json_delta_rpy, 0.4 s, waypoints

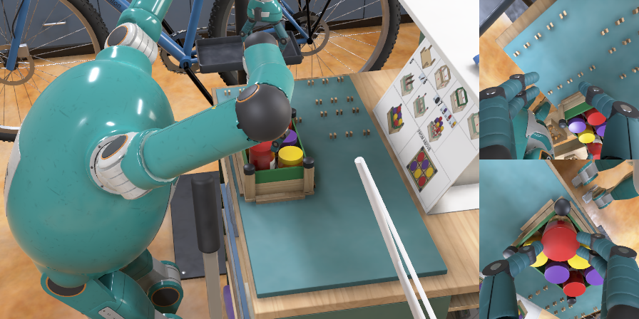R 350 -68 1027, 0 1 -100, -80 60 1, 45, tips 0 -31 145, 12 31 146, -12 31 146. L 410 260 1073, 0 0 -100, 80 -60 -1, 55, tips 0 36 145, 12 -36 146, -12 -36 146. Base. Camera 177 -1278 1935, 8 78 -62, 99 -13 -4

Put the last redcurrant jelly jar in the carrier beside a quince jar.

{"right": {"position": {"x": 0.0, "y": 0.1, "z": -29.0}, "grip": 0.24, "thumb": {"thumb_x": 0.0, "thumb_y": 29.7, "thumb_z": -10.8}, "index": {"index_x": 0.0, "index_y": -24.7, "index_z": -7.0}, "middle": {"middle_x": 0.0, "middle_y": -24.7, "middle_z": -7.0}}, "left": {"position": {"x": -0.1, "y": 0.1, "z": 0.0}, "thumb": {"thumb_x": 0.0, "thumb_y": 0.1, "thumb_z": 0.0}, "index": {"index_x": 0.0, "index_y": 0.0, "index_z": 0.1}, "middle": {"middle_x": 0.0, "middle_y": -0.4, "middle_z": 0.0}}, "base": {"forward": -0.1, "left": 0.2, "turn_left": 0.0}}
